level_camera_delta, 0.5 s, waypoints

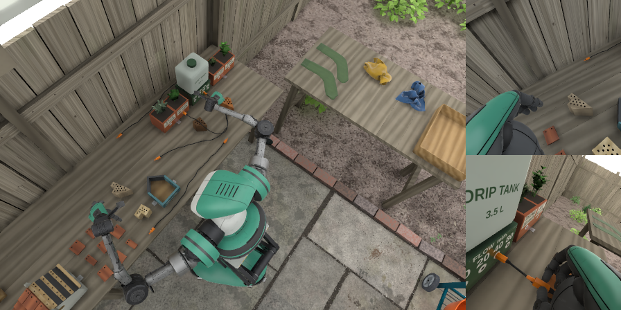R 3 1586 1096, -14 96 24, 55 -12 82, 1, tips 18 35 107, 18 58 108, 6 45 63, -10 43 56, -22 42 51. L -435 1371 341, 15 97 17, 78 -1 -62, 96, tips 15 12 123, 21 -106 124, 4 -106 125, -13 -107 122, -28 -104 102. Base. Camera 1678, 7 91 42, 100 -8 0

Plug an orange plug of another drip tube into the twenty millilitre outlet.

R496519510497506498499t503526480i507473476m500500501r500499500l501500500 L500500500 B500500500
